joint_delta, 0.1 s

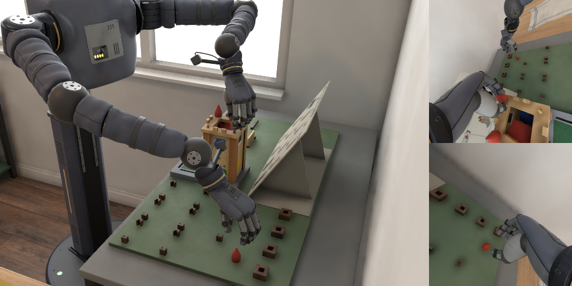R joints 77 17 -97 46 74 -38 23, 746 -126 104, 0 0 -100, 96 27 0, 34, tips 15 22 125, 21 71 125, 4 72 125, -12 72 122, -28 73 109. L joints 91 47 -97 113 62 -55 46, 538 116 236, 1 -1 -100, -87 49 -1, 17, tips 15 -31 124, 21 -63 125, 4 -64 125, -13 -58 122, -28 -60 109. Torso joints 761. Base. Camera 1214 -785 784, -56 68 -48, 76 65 2

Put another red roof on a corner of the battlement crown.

R500500500500500500500501t500500500i501499500m500500500r500500500l500500500 L496500498502487501505485t501492498i499507498m500501500r500499500
